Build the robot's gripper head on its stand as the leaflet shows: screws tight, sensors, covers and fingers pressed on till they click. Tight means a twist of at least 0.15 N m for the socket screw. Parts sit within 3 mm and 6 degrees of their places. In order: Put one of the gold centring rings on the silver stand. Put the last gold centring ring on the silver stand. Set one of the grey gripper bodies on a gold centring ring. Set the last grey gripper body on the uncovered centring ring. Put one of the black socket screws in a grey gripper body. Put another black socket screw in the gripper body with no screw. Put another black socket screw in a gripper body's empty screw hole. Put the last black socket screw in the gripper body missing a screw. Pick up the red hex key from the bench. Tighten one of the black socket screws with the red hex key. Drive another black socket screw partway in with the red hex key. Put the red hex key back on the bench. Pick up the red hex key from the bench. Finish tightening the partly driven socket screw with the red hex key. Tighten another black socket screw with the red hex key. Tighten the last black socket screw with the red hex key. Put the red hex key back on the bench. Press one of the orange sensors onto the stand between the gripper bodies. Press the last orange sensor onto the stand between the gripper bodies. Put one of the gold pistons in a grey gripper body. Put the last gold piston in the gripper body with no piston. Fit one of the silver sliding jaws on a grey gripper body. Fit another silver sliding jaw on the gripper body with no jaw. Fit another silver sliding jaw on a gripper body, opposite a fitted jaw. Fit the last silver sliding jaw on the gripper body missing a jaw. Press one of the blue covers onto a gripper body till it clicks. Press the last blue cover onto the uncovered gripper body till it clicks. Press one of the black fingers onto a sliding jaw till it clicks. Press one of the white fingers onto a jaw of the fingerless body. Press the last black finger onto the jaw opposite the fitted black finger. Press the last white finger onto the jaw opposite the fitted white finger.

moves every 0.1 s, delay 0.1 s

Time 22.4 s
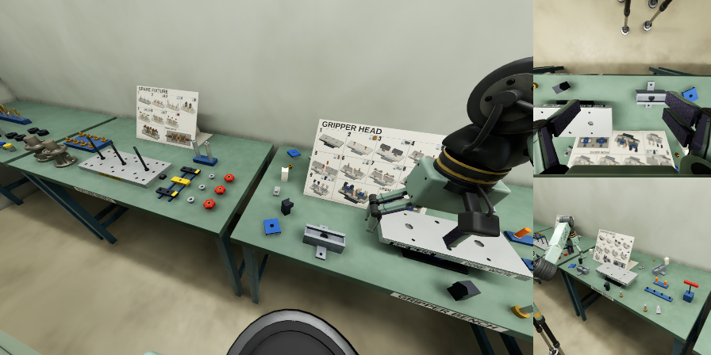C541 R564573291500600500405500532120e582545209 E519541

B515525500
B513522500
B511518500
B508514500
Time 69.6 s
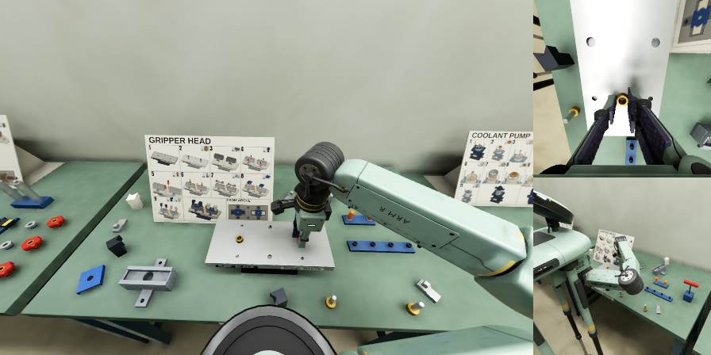C541 R522608309500600500503500600018e586557247 E501541

hold
hold
hold
hold
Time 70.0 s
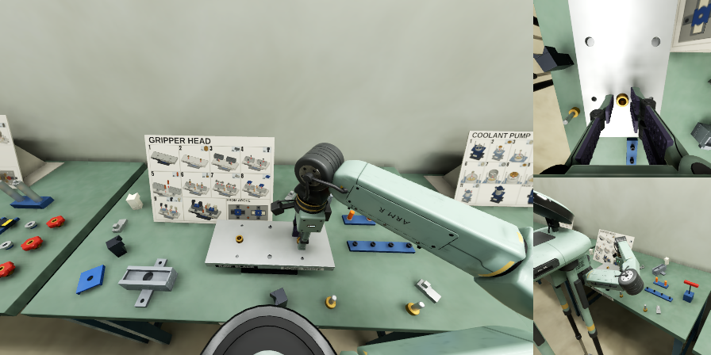C541 R522608309500600500504500600030e586557246 E501541

hold
R500494501
R497489501500499500530
R489485501
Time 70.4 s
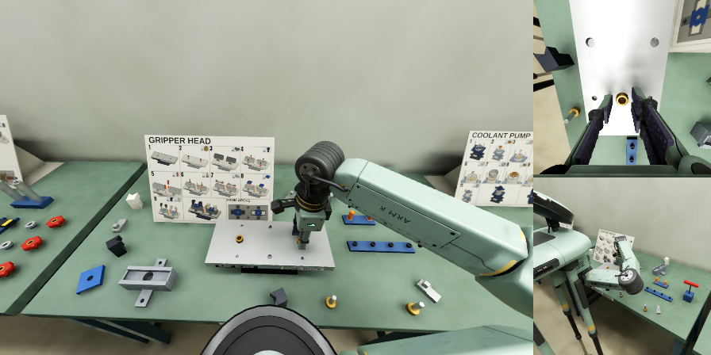C541 R522607310499600500504500600030e586557246 E501541

R480485502500500499500
R467489503
R457495503
R450499502
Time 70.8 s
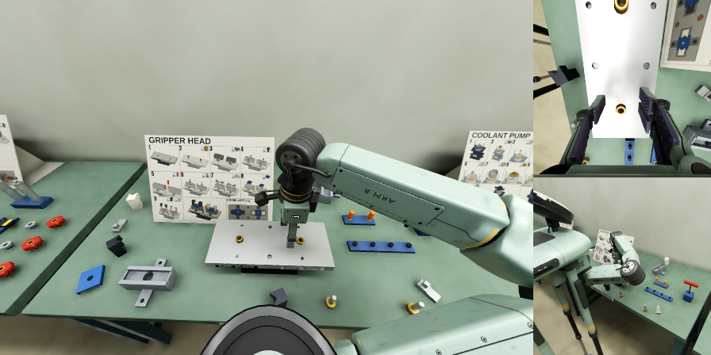C541 R508601311501600500503500600060e582548259 E501541

R448502501e480487551
R447502499e477498557
R447502497e474508561
R446503495e468505559
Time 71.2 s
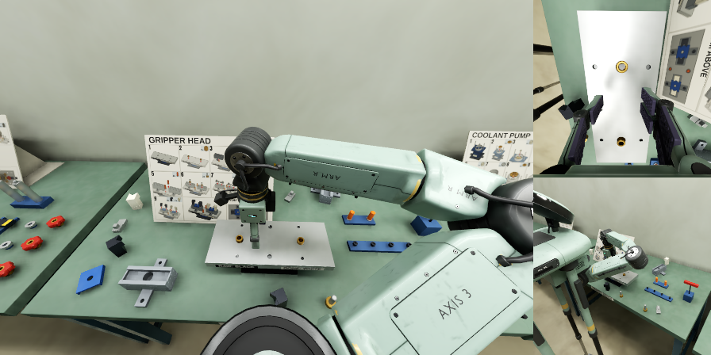C541 R489601311501600500503500600060e575544277 E501541

R448504494e463506555
R447504492e459499549
R448505490e454502546
R450506488500500501500e452505542
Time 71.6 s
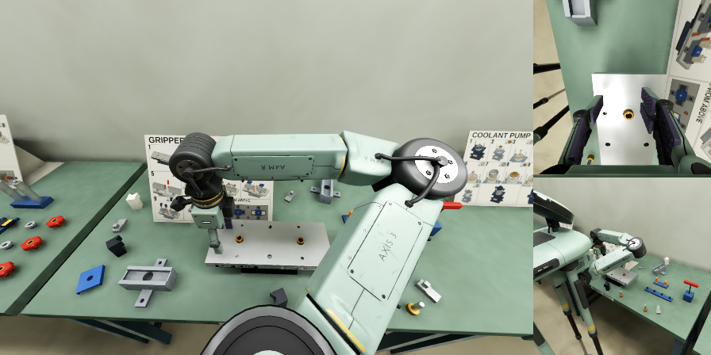C541 R466603308501600500503500600060e558545301 E501541

R450508486e450504537
R450510484e446509535
R452511483e446509529
R452512481e444503522
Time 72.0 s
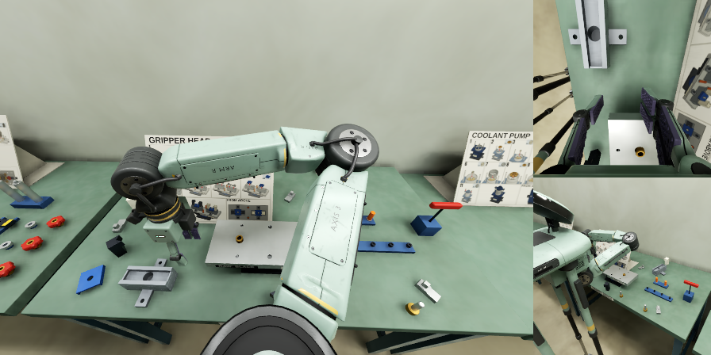C541 R442608300501600500503500600060e530548321 E501541

R453512480
R459511480
R466509484
R477506489
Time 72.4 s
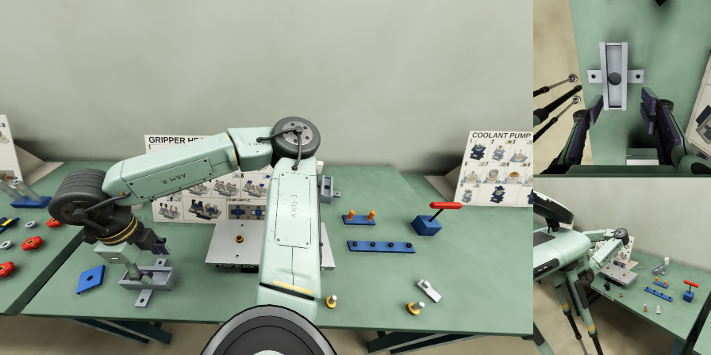C541 R426612293501600500503500600060e512547325 E501541

R486503493
R494501497
hold
hold
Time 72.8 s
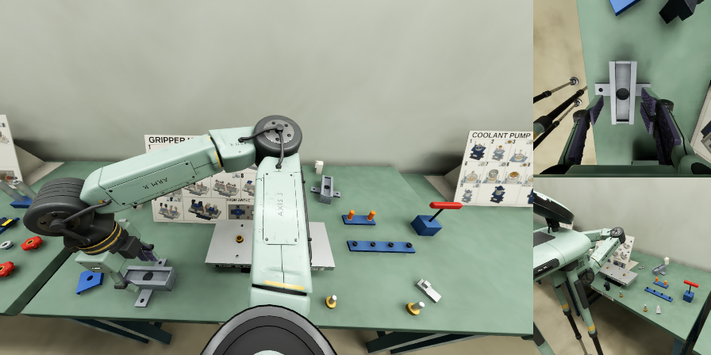C541 R420613291500600500503500600060e503546326 E501541

R500505501
R500510501
R500516501
R500519500
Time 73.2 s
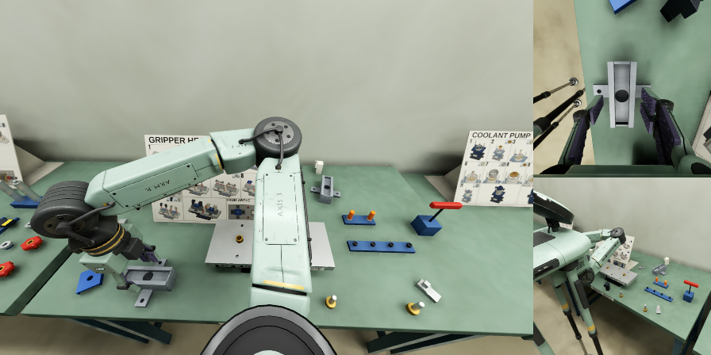C541 R420617291500600500503500600060e503548327 E501541

R500516500
R501510500
R500504500
hold
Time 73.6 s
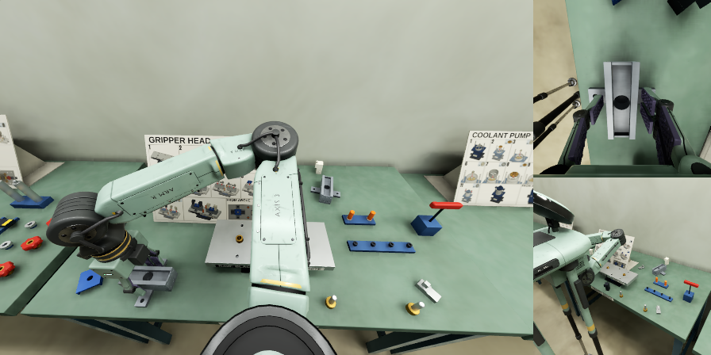C541 R420622291500600500503500600060e502550327 E501541

hold
R500500500500500500460
R500500500500500500460
R500500500500500500460
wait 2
R501500500500500500460
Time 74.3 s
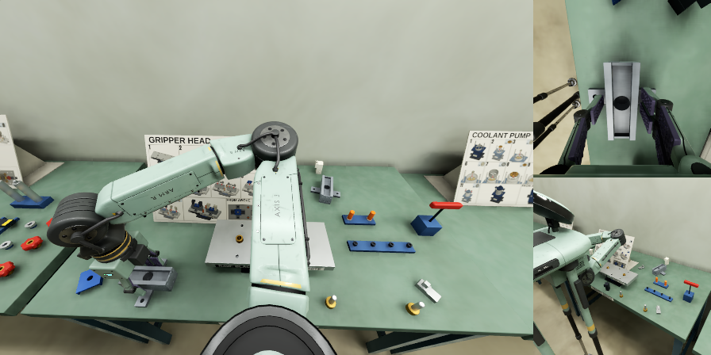C541 R420622291500600500503500600056e502550327 E501541

R501500500500500500460
R500500500500500500490
R500500500500500500490
R500500500500500500490
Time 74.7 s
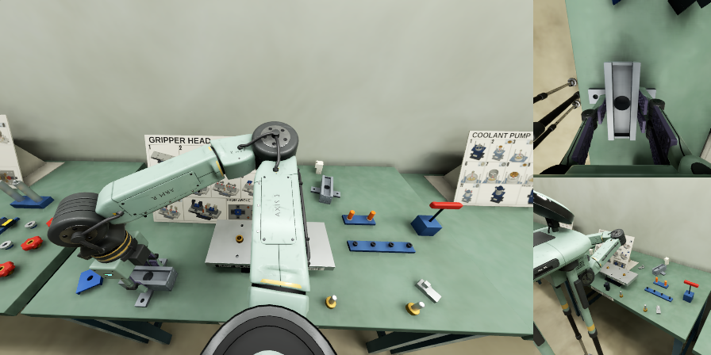C541 R420622291500600500503500600044e502550327 E501541

hold
R500496500
R500492500
R500486500
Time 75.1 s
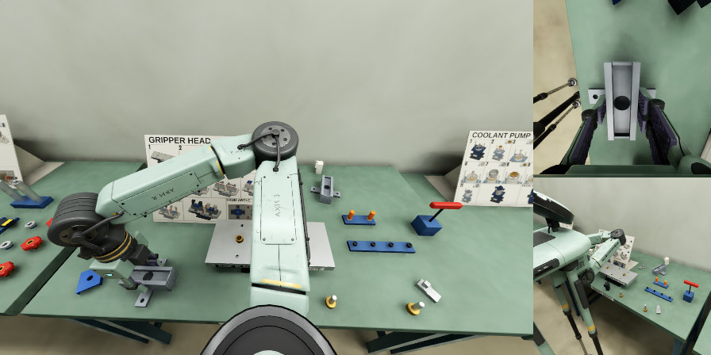C541 R420621291500600500503500600044e503549327 E501541

R500482500
R500483500
R500488500
R500493500
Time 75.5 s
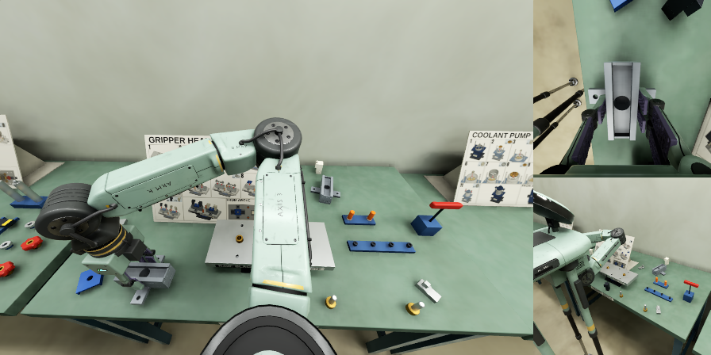C541 R420616291500600500503500600044e503547326 E501541

hold
hold
hold
R504495501
R510491503
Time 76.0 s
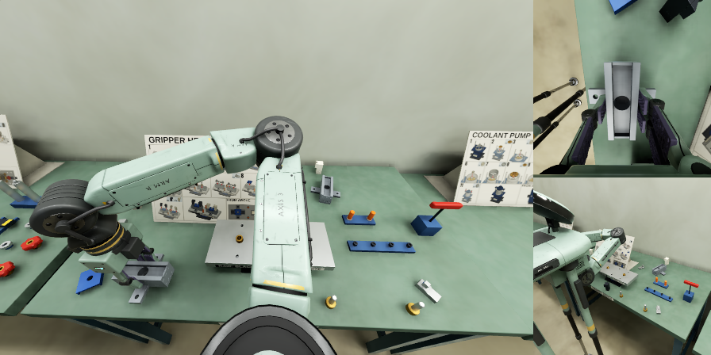C541 R420614291500600500503500600044e504547326 E501541

R520485507
R529480510
R536475512
R540475514
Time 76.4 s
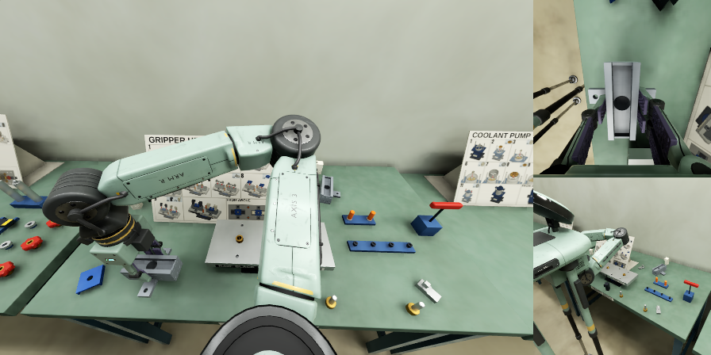C541 R428609294500600500503500600044e514545324 E501541

R543478515
R544483515
R547488516e549514482
R548492517
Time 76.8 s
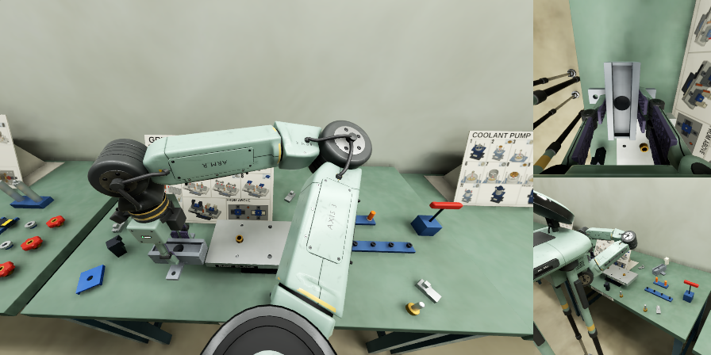C541 R446600300499600500503500600044e535546318 E501541

R548495517
R548497516
R543498515e540504466
R536498513e532497467
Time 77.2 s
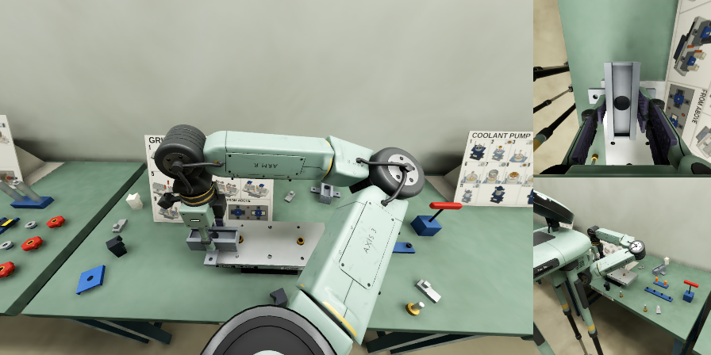C541 R467598307499600500503500600044e556555307 E501541

R526498509e521499477
R514498504
R506499502
hold
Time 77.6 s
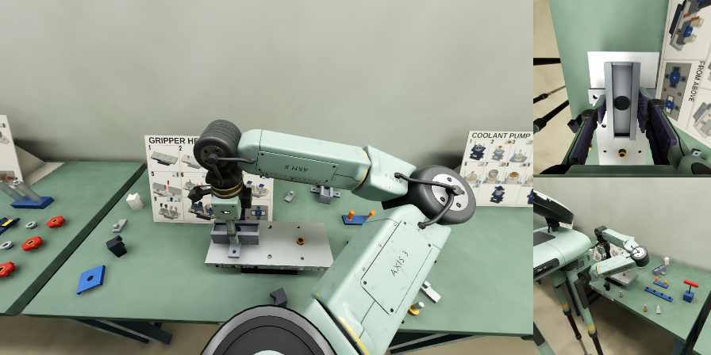C541 R479598311500600500503500600044e567556297 E501541

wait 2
R500498500
hold
R500501500
R500505501
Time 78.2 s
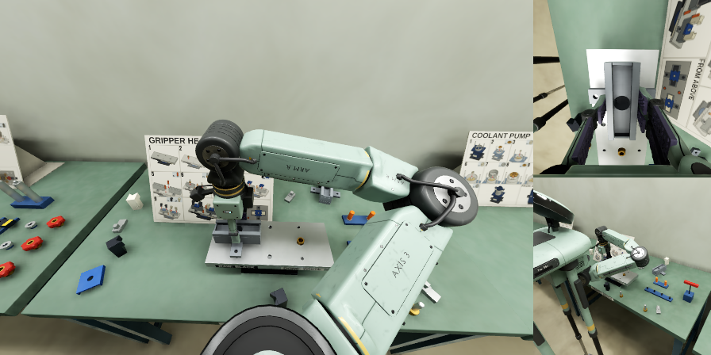C541 R479598311500600500503500600044e567556297 E501541

R500507500
R500506500
R500506500
R500505500
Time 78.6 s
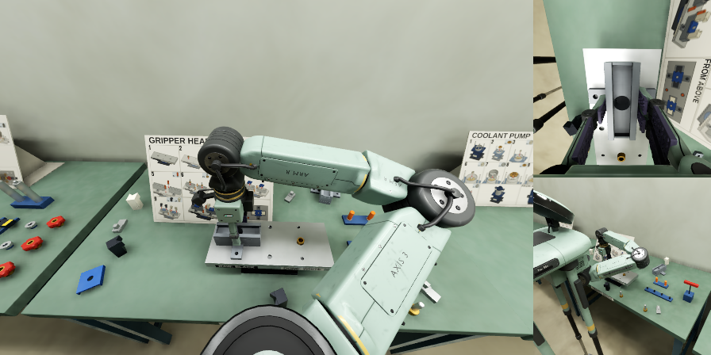C541 R479602311500600500503500600044e567557297 E501541

R500503500
hold
hold
R500501499500501500511
hold
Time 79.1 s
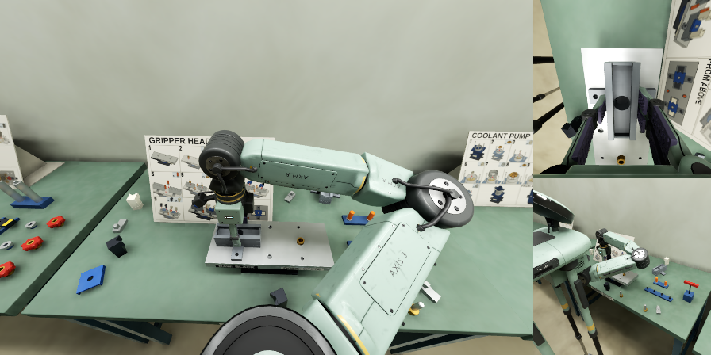C541 R479603311500600500503500600044e567558297 E501541

R500501500500500500500
hold
R500500500
hold
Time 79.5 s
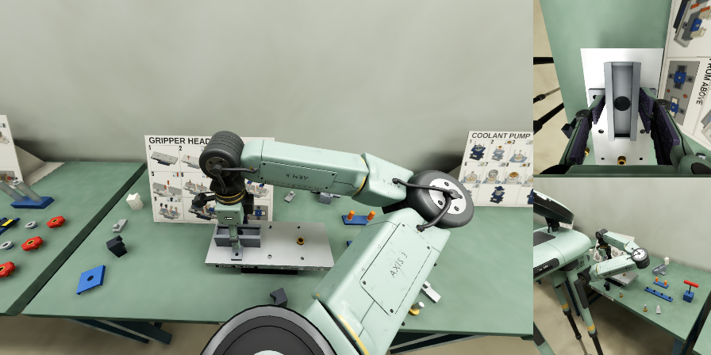C541 R479604311500600500504500600055e567558297 E501541

hold
R500494500
R500486500
R502476502500499500500e499485495
R505471504500497500505e502474486
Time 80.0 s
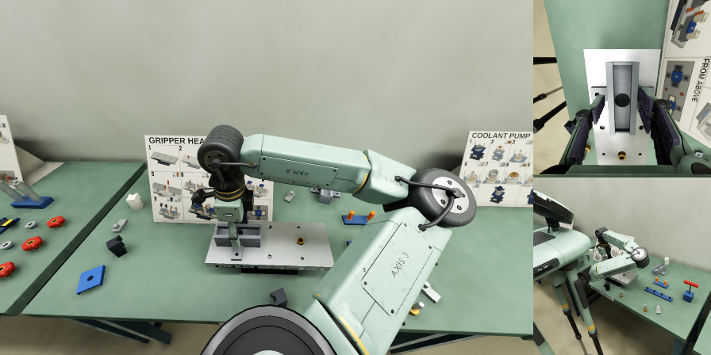C541 R479599311500600500504500600055e567557297 E501541

R513473510500494500500e505481484
R521479517500490500500e508489482
R530488524500486500500e513499480
R535497528500484499500e515502479
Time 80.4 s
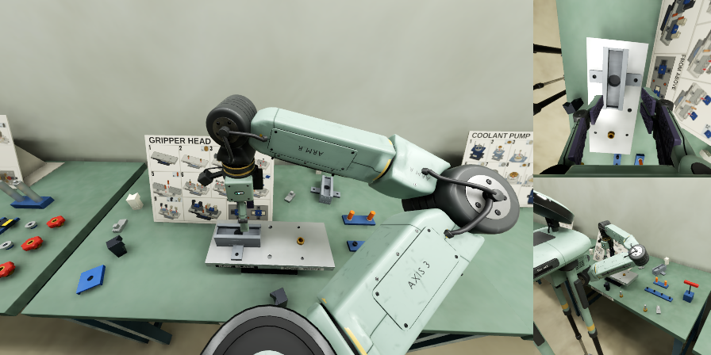C541 R486589317500600500492500600060e569549290 E501541

R538501530500483499500e513501479
R538502531500482500500e511496478
R539502532501481500500e509499482
R538503530501482499500e506497486
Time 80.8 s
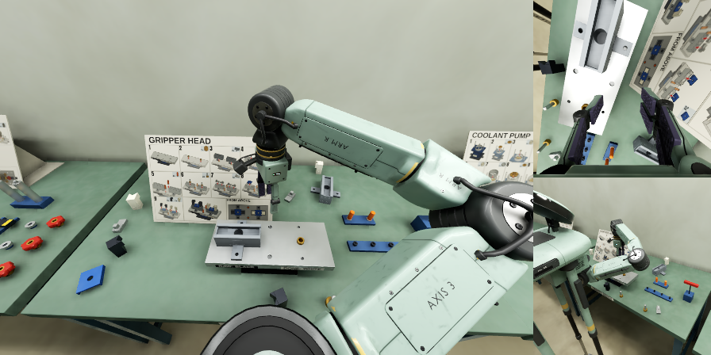C541 R502589330499600499467501594060e575550281 E501541

R538506531501481499500e505502491
R538508531501482500500e505509496
R538513531500482500500e503504496
R539517531500482499500e502505499
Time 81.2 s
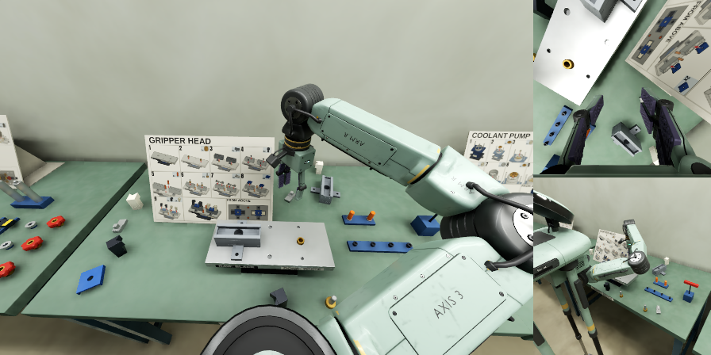C541 R521593345499600499439500579060e577551277 E501541

R537519530501482499500e503513503
R538521531501481499500
R538522532501481499500
R537521531501482500500
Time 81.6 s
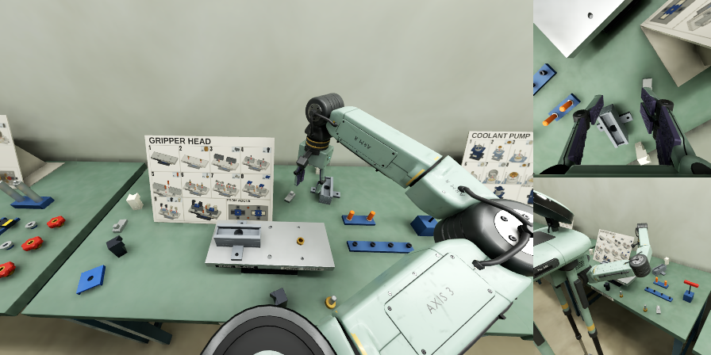C541 R538601358500600499420500560060e578558279 E501541

R537521531501482500500
R536521530501482499500
R533519528501483499500
R528516524501486499500
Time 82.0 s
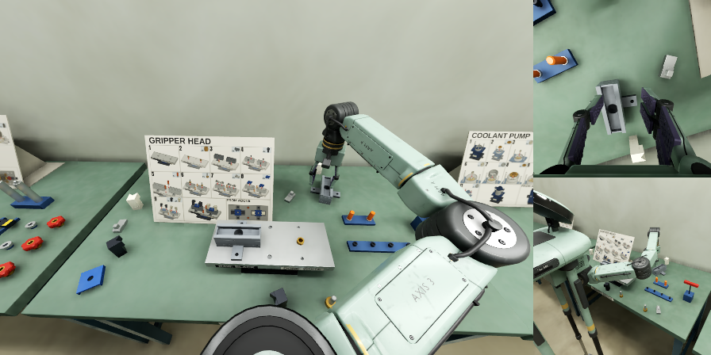C541 R552609369499600499408500540060e577563283 E501541

R519511517501491499500
R510507510501495499500
R504503505501497499500
hold
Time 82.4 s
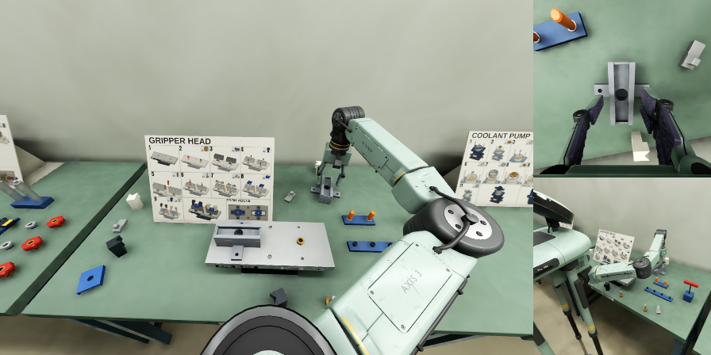C541 R560613375500600499404500528060e575566287 E501541

hold
R499500500
hold
hold
R500504500
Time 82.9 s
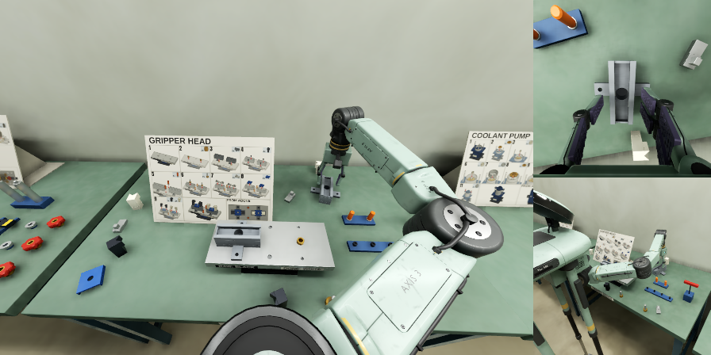C541 R560614375500600500404500528060e575566287 E501541

R500509499
R500516499
R500519500
R500516500
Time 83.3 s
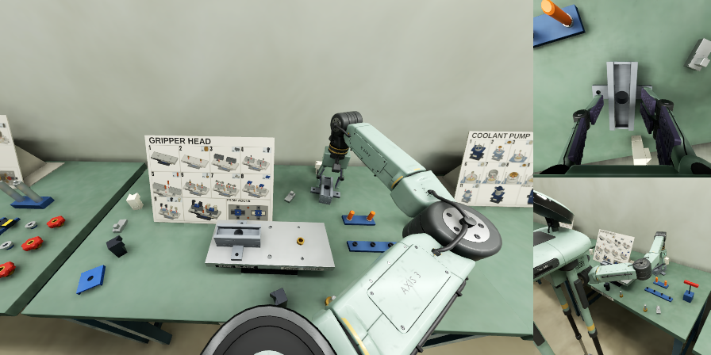C541 R560618375500600500404500528060e576568287 E501541

R500510500
R500505500
hold
hold
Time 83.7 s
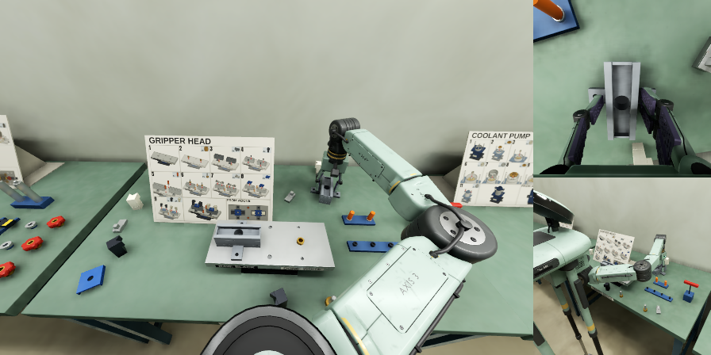C541 R560622375500600500404500528060e576570287 E501541

R500500500500500500460
R500500500500500500460
R500500500500500500460
R500500500500500500460
R500500500500500500460
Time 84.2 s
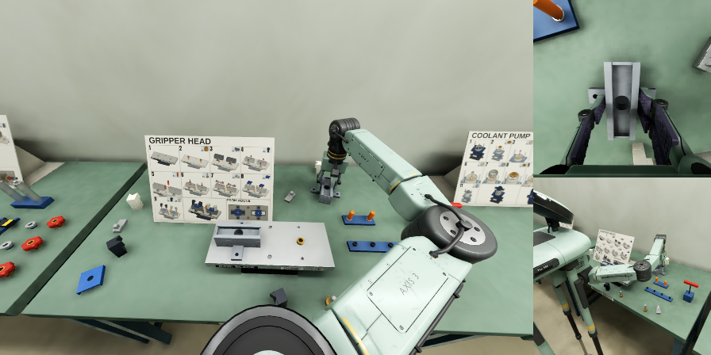C541 R560622375500600500404500528046e576570287 E501541

R500500500500500500490
R500500500500500500490
R500500500500500500490
R500497500
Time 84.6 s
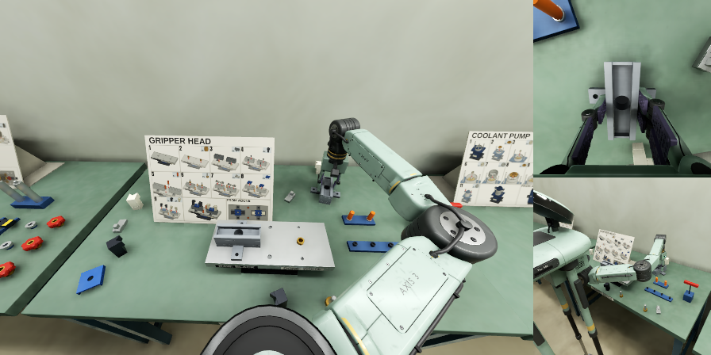C541 R560622375500600500404500528044e576570287 E501541

R500494500
R500488500
R500482500
R500482500
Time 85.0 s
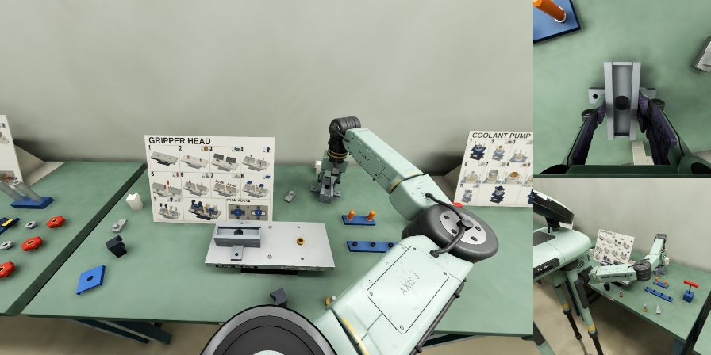C541 R560621375500600500404500528044e576569287 E501541

R500484500
R500490500
hold
hold
